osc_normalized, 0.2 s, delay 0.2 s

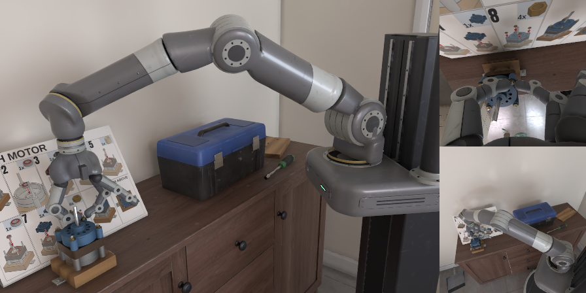R 756 62 112, 0 0 -100, -82 -58 0, 7, tips 0 -16 158, 30 124 157, 0 14 160, -30 124 157. Base. Camera 473 915 555, -7 -95 -31, -100 8 -3

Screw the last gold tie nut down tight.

[0.000, 0.000, 0.000, -0.001, 0.000, 0.011, 0.91, 0.000, 0.000, 0.000, 0.000, 0.000, 0.000, 0.000, 0.000, 0.000, 0.000, 0.000, 0.000, 0.000, 0.000, 0.000]
